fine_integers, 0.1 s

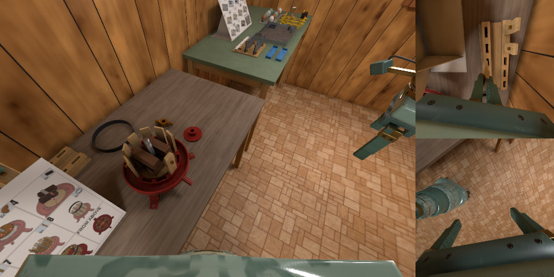R 365 -371 323, 1 1 -100, 70 -71 0, 110. L 327 580 222, 0 0 -100, 62 79 0, 9. Base. Camera 126 1 629, 61 1 -80, 1 -100 0
36506,-37080,32313,-29031,-11961,-175,11000,32691,57969,22193,10230,29671,46,868,0,0,0

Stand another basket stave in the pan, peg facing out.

36500,-37092,32313,-29023,-11957,-182,11000,36711,54597,24453,12512,28785,44,0,-3,2,0
